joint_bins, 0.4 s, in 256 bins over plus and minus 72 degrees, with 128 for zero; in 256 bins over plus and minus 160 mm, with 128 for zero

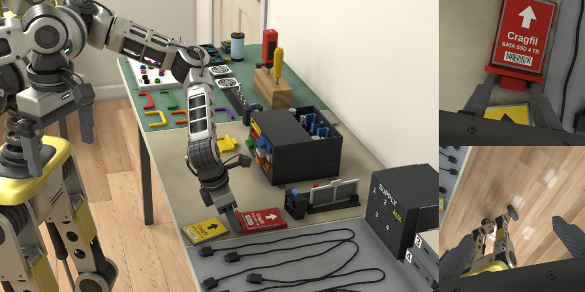R joints 11 115 16 119 -54 100 -130, 290 -349 413, 0 0 -100, -29 -96 0, 110. L joints 69 13 -103 79 -128 75 -74, 490 52 20, 30 16 -94, 46 -89 0, 50. Torso joints 474. Base. Camera 744 -1128 931, -21 84 -50, 97 24 1

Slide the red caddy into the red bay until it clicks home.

128 128 128 128 128 128 128 255 128 128 128 127 128 127 128 115 128 128 128 128
